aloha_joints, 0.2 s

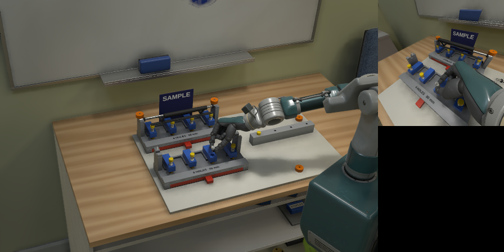R joints 92 58 -104 112 58 -32 89, 570 -78 100, 4 62 -79, 100 -6 0, 0, tips 15 36 125, 16 58 125, 7 44 69, -10 41 61, -21 40 55. Torso joints 564. Camera -320 953 1197, 56 -57 -60, -69 -72 4
[1.598, 1.012, -1.817, 1.954, 1.006, -0.550, 1.551, 0.00, 0.015, 0.036, 0.125, 0.016, 0.058, 0.125, 0.007, 0.044, 0.069, -0.010, 0.041, 0.061, -0.021, 0.040, 0.055, 0.564]

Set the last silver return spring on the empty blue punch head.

[1.580, 1.012, -1.811, 1.952, 0.979, -0.549, 1.572, 0.00, 0.016, 0.042, 0.122, 0.017, 0.053, 0.124, 0.007, 0.044, 0.069, -0.010, 0.041, 0.060, -0.021, 0.040, 0.056, 0.564]
